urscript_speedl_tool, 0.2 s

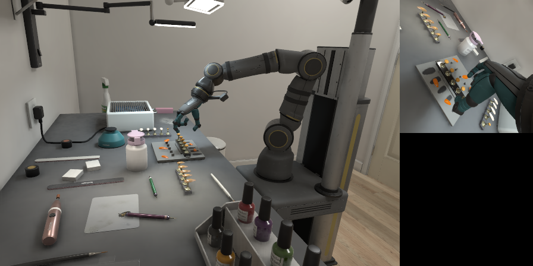R -34 278 857, -3 100 -2, -83 -4 -56, 35, tips 13 7 95, 13 72 97, 5 37 62. Base. Camera 1093, 1 31 95, 100 -4 0

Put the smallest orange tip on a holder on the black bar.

speedl(in_tool([-0.032, -0.065, -0.009, 0.03, 0.07, -0.98]), a=5)
rq_move(187)
set_thumb([0.006, 0.040, -0.004])
set_index([0.006, -0.034, -0.001])
set_middle([0.000, 0.000, 0.000])
set_base([0.000, 0.000, 0.00])
